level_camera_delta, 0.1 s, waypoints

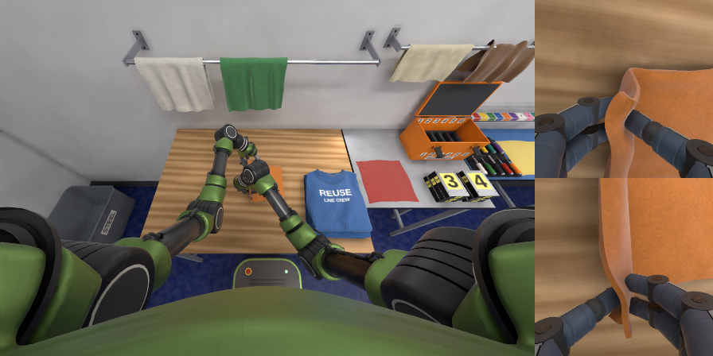R -81 772 373, 13 98 18, 99 -13 3, 2, tips 0 -10 144, 12 9 145, -12 9 145. L -86 773 525, 6 100 1, 100 -6 4, 1, tips 0 8 141, 12 -9 144, -12 -9 144. Base. Head 0 60. Camera 1681, 0 87 50, 100 0 0

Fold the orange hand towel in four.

R529492501500500506498t500512494i500490496m500492497 L529492500500500505499t500476485i500520491m500520490 B500500500 E504498
